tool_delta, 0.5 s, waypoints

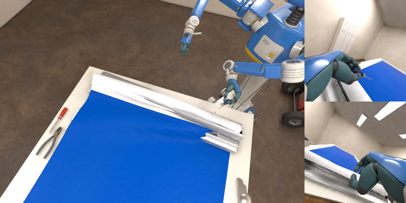R 235 918 906, -7 81 -59, -49 -54 -68, 2, tips 18 34 106, 18 60 108, 7 43 74. L 454 943 591, -63 34 -70, -72 8 69, 4, tips 15 -39 123, 25 -60 125, 6 -56 125. Base. Camera 1161, 3 85 52, 100 -4 0

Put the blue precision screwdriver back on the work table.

R499500500500500500500t500499500i500500500m500500500 L500501500500500500496t497488495i497509497m499506497 B531392533
